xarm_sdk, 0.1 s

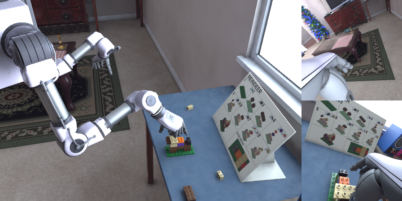R 473 -393 856, 12 9 -99, 61 -79 0, 68, tips 15 -11 123, 25 101 126, 5 44 74, -11 40 66, -27 38 59. L 520 273 865, 12 1 -99, 4 -100 0, 96, tips 15 12 123, 26 -105 124, 5 -106 125, -16 -106 122, -40 -102 103. Base. Camera -128 -1023 1664, 49 64 -59, 79 -61 -2
right.set_servo_cartesian([473.5, -393.1, 855.6, 179.8, -8.7, 37.7])
right.set_gripper_position(604)
right.move_thumb(15.0, -11.1, 123.2)
right.move_index(25.4, 100.7, 125.9)
right.move_middle(5.0, 43.5, 74.2)
right.move_ring(-11.3, 39.9, 66.0)
right.move_little(-27.0, 37.6, 59.4)
left.set_servo_cartesian([519.7, 272.8, 864.6, 180.0, -7.2, 2.4])
left.set_gripper_position(850)
left.move_thumb(15.0, 12.0, 123.1)
left.move_index(25.9, -105.4, 124.4)
left.move_middle(5.0, -106.2, 125.3)
left.move_ring(-16.1, -106.4, 121.7)
left.move_little(-39.7, -102.1, 103.2)
base.move(0.0, 0.0, 0.0)

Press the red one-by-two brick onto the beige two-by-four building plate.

right.set_servo_cartesian([490.0, -387.2, 858.7, 180.6, -12.0, 32.6])
right.set_gripper_position(510)
right.move_thumb(14.9, -2.0, 124.3)
right.move_index(24.4, 93.0, 125.5)
right.move_middle(5.0, 43.6, 73.9)
right.move_ring(-11.5, 39.4, 65.6)
right.move_little(-27.1, 37.6, 58.7)
left.set_servo_cartesian([520.1, 273.0, 864.7, 180.0, -7.2, 2.4])
